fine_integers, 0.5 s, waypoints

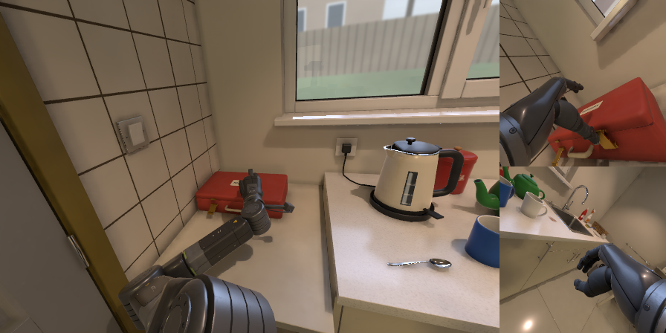R 484 -80 1023, 42 5 -90, 90 10 43, 20, tips 15 29 124, 23 64 125, 6 65 125, -10 40 66, -21 39 60. L 205 753 968, 13 78 -61, -10 -60 -79, 96, tips 15 13 123, 23 -104 125, 6 -106 125, -10 -40 66, -22 -39 59. Base. Head 76 23. Camera 56 92 1367, 19 89 -41, 97 -24 -8
48400,-8047,102332,18781,20940,4709,2034,1502,2902,12416,2341,6415,12508,643,6458,12505,-979,4023,6587,-2095,3950,5959,20503,75333,96797,-22190,1815,-914,9600,1490,1286,12253,2345,-10417,12484,632,-10600,12531,-986,-4032,6615,-2153,-3919,5910,0,0,0,13305,4009

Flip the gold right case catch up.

48386,-8047,102332,18780,20937,4710,2028,1500,2911,12390,2343,6414,12521,642,6447,12524,-988,4035,6576,-2072,3951,5974,20919,76021,96851,-22190,1806,-918,9546,1502,1259,12263,2348,-10529,12471,626,-10620,12528,-988,-4030,6621,-2131,-3930,5912,0,0,-1,13298,4010
